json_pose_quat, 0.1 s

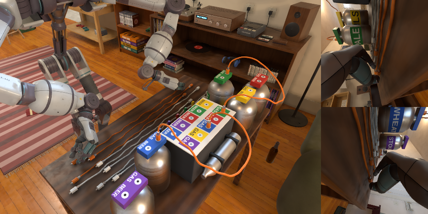R 582 -373 29, 2 -84 -54, 100 -2 7, 14, tips 22 33 153, 23 82 155, 8 54 92. L 592 366 28, 4 84 -54, -100 0 -6, 15, tips 21 -33 153, 23 -82 155, 8 -55 93. Base. Camera 1249 -584 781, -51 59 -63, 76 65 -1
{"right": {"position": [0.582, -0.373, 0.029], "rotation": [0.355, 0.638, 0.604, -0.320], "gripper": 0.014, "thumb": [0.022, 0.033, 0.153], "index": [0.023, 0.082, 0.155], "middle": [0.008, 0.054, 0.092]}, "left": {"position": [0.592, 0.366, 0.028], "rotation": [0.358, -0.631, 0.610, 0.318], "gripper": 0.015, "thumb": [0.021, -0.033, 0.153], "index": [0.023, -0.082, 0.155], "middle": [0.008, -0.055, 0.093]}, "base": [0.000, 0.000, 0.000]}

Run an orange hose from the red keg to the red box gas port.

{"right": {"position": [0.580, -0.373, 0.017], "rotation": [0.355, 0.638, 0.605, -0.317], "gripper": 0.010, "thumb": [0.022, 0.036, 0.153], "index": [0.023, 0.078, 0.155], "middle": [0.008, 0.055, 0.092]}, "left": {"position": [0.590, 0.366, 0.016], "rotation": [0.357, -0.633, 0.611, 0.314], "gripper": 0.010, "thumb": [0.021, -0.037, 0.153], "index": [0.023, -0.079, 0.155]}}
